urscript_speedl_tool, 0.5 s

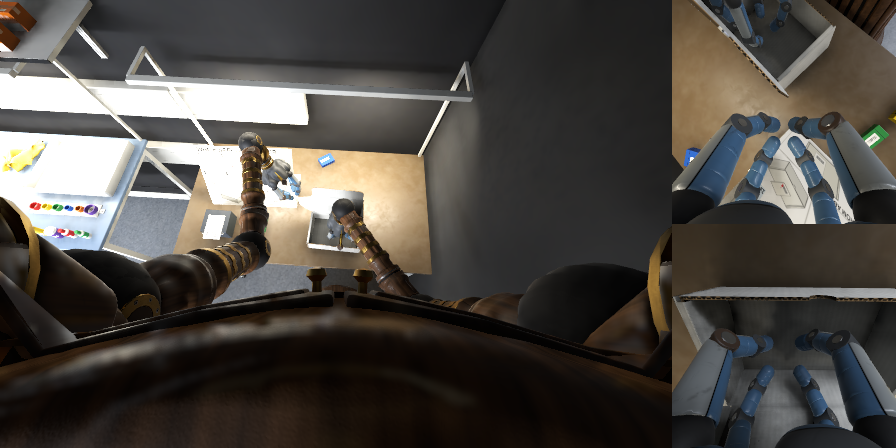R 30 1066 385, 1 99 10, -63 -7 77, 49, tips 0 -35 178, 35 0 179, 0 34 178, -35 0 179. L -195 964 521, 38 90 -21, -13 -17 -98, 24, tips 0 22 179, 21 0 179, 0 -21 179, -21 0 178. Base. Head 2 69. Camera 1110, 0 93 36, 100 0 0

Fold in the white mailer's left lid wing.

speedl(in_tool([0.001, -0.003, 0.058, 0.00, 0.00, 0.00]), a=5) # right
rq_move(193) # right
set_thumb([0.000, 0.000, 0.000]) # right
set_index([-0.006, 0.000, -0.002]) # right
set_middle([0.000, -0.005, -0.002]) # right
set_ring([0.006, 0.000, -0.002]) # right
speedl(in_tool([0.085, 0.036, 0.043, -0.03, 0.10, 0.00]), a=5) # left
rq_move(234) # left
set_thumb([0.000, -0.009, 0.001]) # left
set_index([-0.011, 0.000, 0.000]) # left
set_middle([0.000, 0.012, 0.000]) # left
set_ring([0.011, 0.000, 0.002]) # left
set_base([0.000, 0.000, 0.000])
set_head([0.00, 0.00])
